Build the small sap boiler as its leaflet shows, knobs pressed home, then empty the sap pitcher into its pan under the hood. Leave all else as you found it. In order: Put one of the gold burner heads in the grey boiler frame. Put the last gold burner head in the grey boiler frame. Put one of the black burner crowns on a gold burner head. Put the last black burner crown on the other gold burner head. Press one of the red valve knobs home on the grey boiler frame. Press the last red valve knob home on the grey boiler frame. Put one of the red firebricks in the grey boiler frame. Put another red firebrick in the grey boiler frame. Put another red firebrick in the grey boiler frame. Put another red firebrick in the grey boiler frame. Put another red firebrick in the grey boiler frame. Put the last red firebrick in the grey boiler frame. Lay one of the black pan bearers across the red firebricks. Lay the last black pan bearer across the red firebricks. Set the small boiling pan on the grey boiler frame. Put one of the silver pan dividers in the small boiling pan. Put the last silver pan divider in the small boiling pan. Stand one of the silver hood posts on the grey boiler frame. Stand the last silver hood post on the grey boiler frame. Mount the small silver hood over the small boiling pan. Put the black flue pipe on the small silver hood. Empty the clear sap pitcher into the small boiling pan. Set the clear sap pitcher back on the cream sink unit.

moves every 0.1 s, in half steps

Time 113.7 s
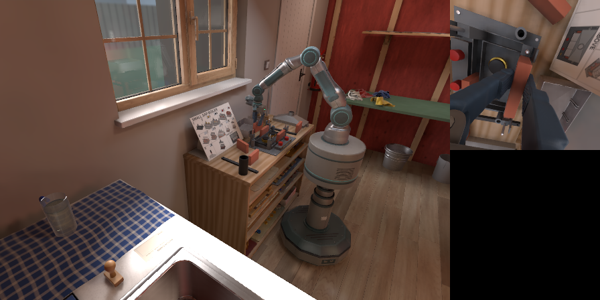C528 R559673658500600500419500559022e630549632

hold
hold
hold
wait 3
R502504500500502498500
R500514500499502496500
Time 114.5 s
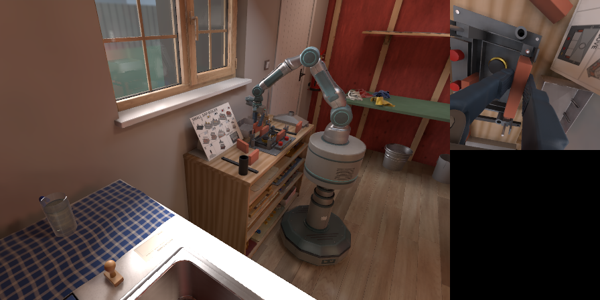C528 R559674659501600500419500559022e629549632

R500526498
R502532498
R504538499
R504542499
R502544498
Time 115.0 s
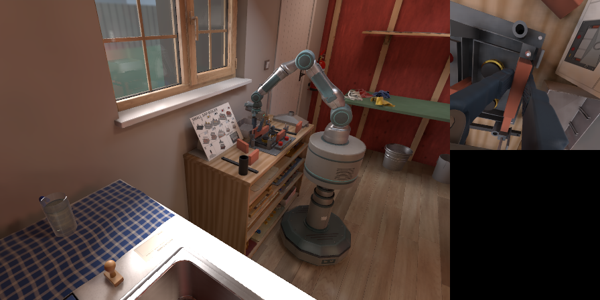C528 R559685659501600500419501559022e623554634

R500542498
R502540498
R502534498
R502518498
hold
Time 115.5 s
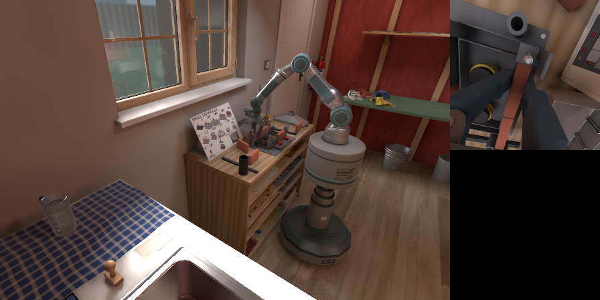C528 R559694659501600500419501559022e618559636

hold
R502502498500500500514
R502502498500500500512
hold
R502500498
hold
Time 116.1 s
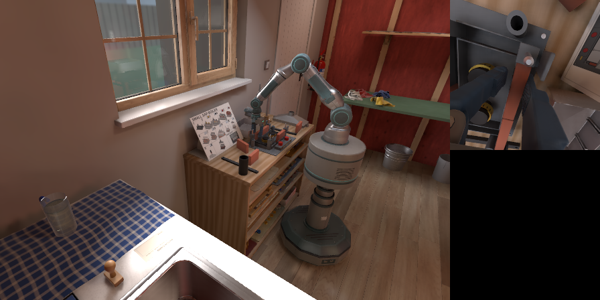C528 R559694659501600500419501559034e618559636

hold
R502494500
R498492502
R498482502
R500464500
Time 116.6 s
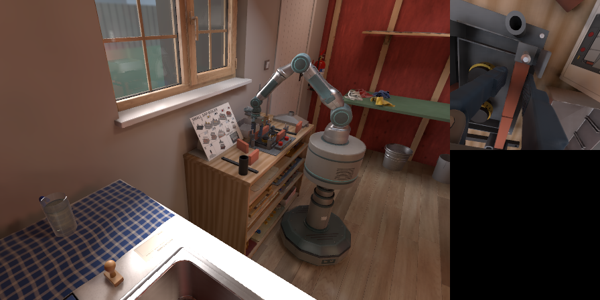C528 R558693659501600500419501559034e619558636

R502436498
R503410496
R499398476
R493404445
R486428413500498500505
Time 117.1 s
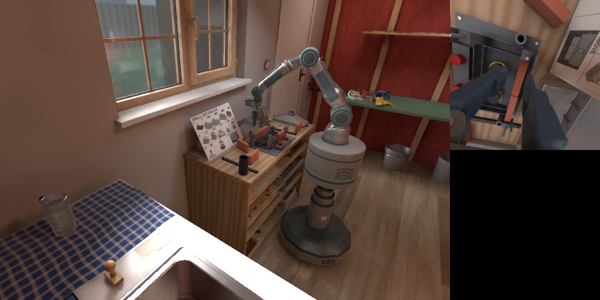C528 R557671654501600500419501559034e629548630

R481464388
R479490376500498500503
R477498372
R479498372498498500500
R479500372498496500500
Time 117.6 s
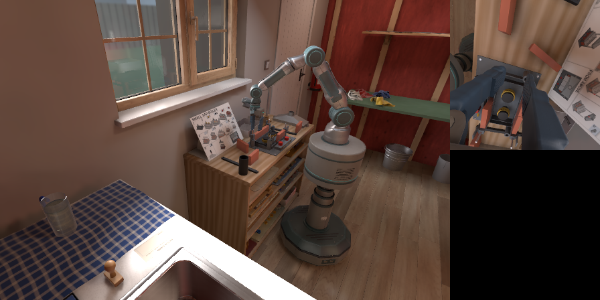C528 R551666622501600501418500558037e629547615

R479500372498496502503
R479498372
R480504380
R482514397498498500500
R488532426
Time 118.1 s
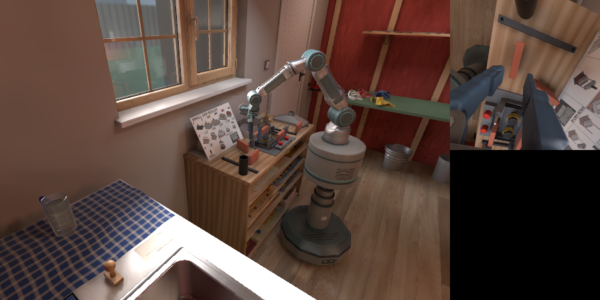C528 R545668590501600501417500556040e624550602

R495552461
R498560486
R501554496
R502540498
R502524500
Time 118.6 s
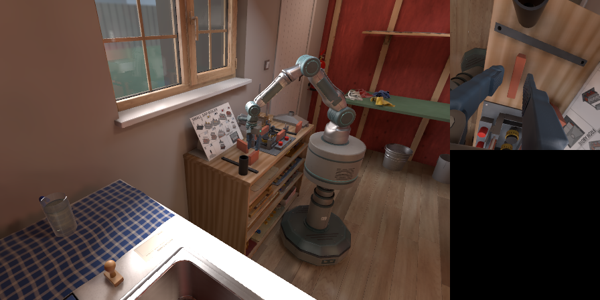C528 R544681585501600500417501556040e617557598

R502512500
hold
hold
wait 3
R502498502
hold
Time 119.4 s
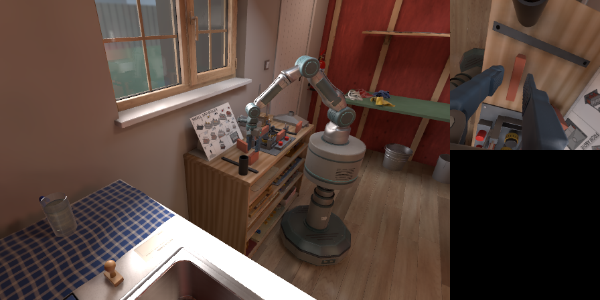C528 R544683585500600500417500556040e616557598

hold
hold
R508514501500498502500
R512530504
R510540503
R504542501
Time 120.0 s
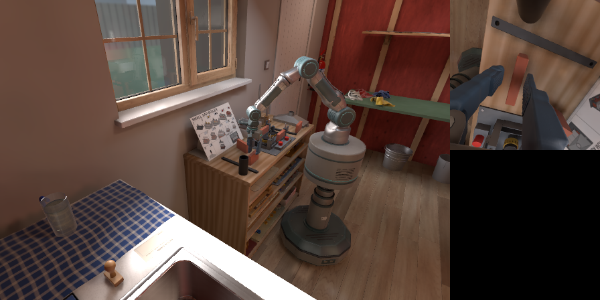C528 R546689585500600500417500555040e614559598

R506536499
R506526497
R505512497
R502502498
hold
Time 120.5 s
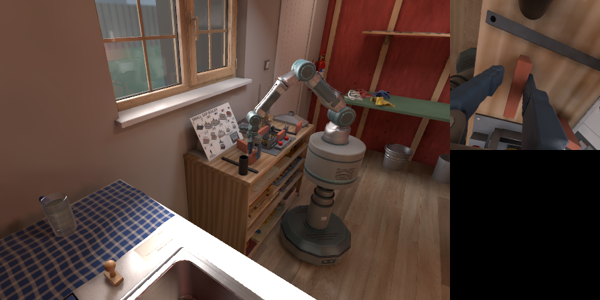C528 R546695585500600500417500555040e612562597

R502496500500498500461
hold
hold
R502498500
R502494500
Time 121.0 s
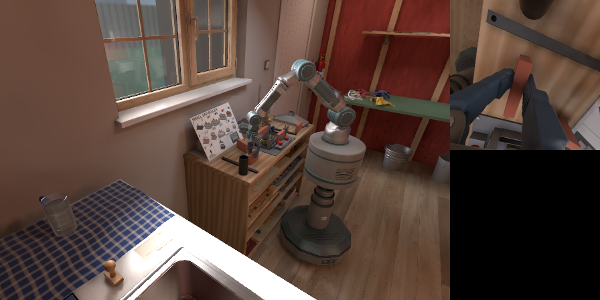C528 R546695585500600500416500554022e612562597

R502474500
R502450500
R502442500
R502448500
R502468500
